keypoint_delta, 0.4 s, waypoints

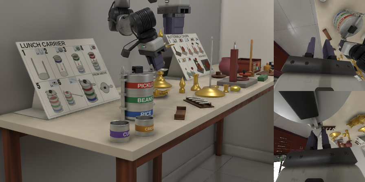R 73 147 1297, 31 92 25, -59 -2 81, 16. L 112 19 1119, 0 100 0, -59 1 81, 26. Base. Camera 331, 0 18 98, 100 0 0

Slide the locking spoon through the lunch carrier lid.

R536495524498500502498500502 L500500500501500501500500501 B500500500
